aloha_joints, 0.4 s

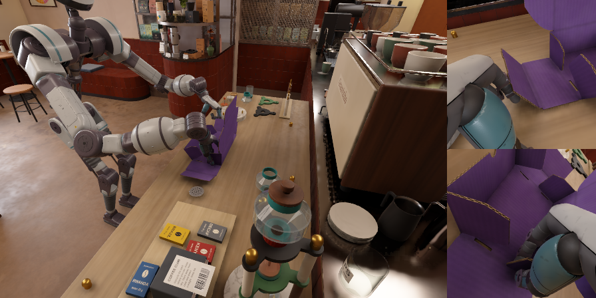R joints 68 22 -28 72 61 -85 -71, 847 -174 24, 21 -12 -97, 5 99 -11, 26, tips 18 51 151, 29 68 151, 2 127 150. L joints 44 39 -26 109 41 -64 43, 720 179 27, 3 -41 -91, -100 -2 -2, 55, tips 21 -7 153, 21 -110 155, 8 -54 93. Torso joints 483. Base. Camera 1145 -990 693, -23 79 -57, 96 29 1
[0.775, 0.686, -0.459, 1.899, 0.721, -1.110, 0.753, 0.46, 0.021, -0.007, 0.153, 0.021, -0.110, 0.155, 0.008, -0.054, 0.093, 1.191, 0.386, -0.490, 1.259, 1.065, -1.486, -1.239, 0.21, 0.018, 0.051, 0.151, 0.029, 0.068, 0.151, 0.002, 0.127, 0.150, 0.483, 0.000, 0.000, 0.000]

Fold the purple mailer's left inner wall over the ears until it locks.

[0.781, 0.561, -0.570, 2.044, 0.146, -1.283, 0.970, 0.46, 0.021, -0.007, 0.153, 0.021, -0.109, 0.154, 0.008, -0.054, 0.093, 1.205, 0.375, -0.525, 1.222, 1.032, -1.500, -1.238, 0.09, 0.023, 0.069, 0.145, 0.029, 0.057, 0.147, 0.004, 0.129, 0.152, 0.482, 0.000, 0.000, 0.000]
